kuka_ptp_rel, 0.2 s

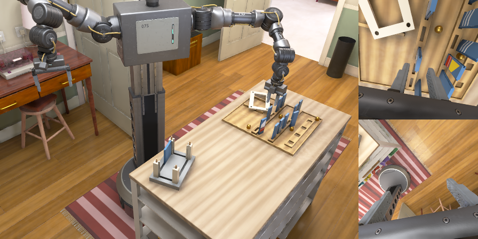R joints -2 127 3 123 -68 31 130, 344 -506 445, 0 0 -100, 0 -100 0, 110. L joints 94 81 -122 97 -62 -2 45, 362 594 144, 0 0 -100, 88 48 0, 35. Torso joints 911. Base. Camera 1561 -447 1141, -74 30 -61, 35 94 3

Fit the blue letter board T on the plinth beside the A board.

R: PTP_REL {A1 -0.21, A2 0.02, A3 0.04, A4 -0.18, A5 0.05, A6 0.00, A7 -0.09}
L: PTP_REL {A1 -2.03, A2 -1.00, A3 -0.48, A4 -0.90, A5 2.44, A6 -0.12, A7 0.08}
